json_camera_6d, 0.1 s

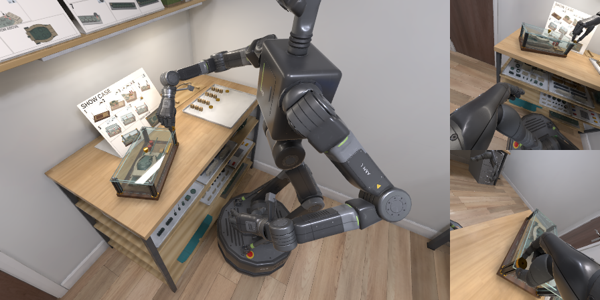R -255 -109 1073, -3 74 67, -11 67 -73, 11, tips 16 28 125, 15 63 126, 7 45 69, -10 41 63, -21 41 56. L 85 230 838, 13 -5 99, 98 -15 -14, 96, tips 15 12 123, 21 -106 124, 4 -106 125, -13 -107 122, -28 -104 102. Base. Camera 804, 1 -71 -70
{"right": {"position": [-0.255, -0.109, 1.073], "rotation": [0.993, 0.096, -0.067, -0.114, 0.668, -0.735], "gripper": 0.011, "thumb": [0.016, 0.028, 0.125], "index": [0.015, 0.063, 0.126], "middle": [0.007, 0.045, 0.069], "ring": [-0.010, 0.041, 0.063], "little": [-0.021, 0.041, 0.056]}, "left": {"position": [0.085, 0.230, 0.838], "rotation": [-0.157, -0.987, -0.028, 0.979, -0.151, -0.138], "gripper": 0.096, "thumb": [0.015, 0.012, 0.123], "index": [0.021, -0.106, 0.124], "middle": [0.004, -0.106, 0.125], "ring": [-0.013, -0.107, 0.122], "little": [-0.028, -0.104, 0.102]}, "base": [0.000, 0.000, 0.000]}

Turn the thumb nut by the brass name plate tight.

{"right": {"position": [-0.254, -0.109, 1.073], "rotation": [0.993, 0.096, -0.067, -0.115, 0.668, -0.735], "gripper": 0.015, "thumb": [0.017, 0.024, 0.125], "index": [0.015, 0.067, 0.126], "middle": [0.007, 0.045, 0.069], "ring": [-0.010, 0.041, 0.062], "little": [-0.021, 0.041, 0.056]}, "left": {"position": [0.085, 0.230, 0.838], "rotation": [-0.157, -0.987, -0.028, 0.979, -0.151, -0.138], "gripper": 0.096, "thumb": [0.015, 0.012, 0.123], "index": [0.021, -0.106, 0.124], "middle": [0.004, -0.106, 0.125], "ring": [-0.013, -0.107, 0.122], "little": [-0.028, -0.104, 0.102]}, "base": [0.000, 0.000, 0.000]}
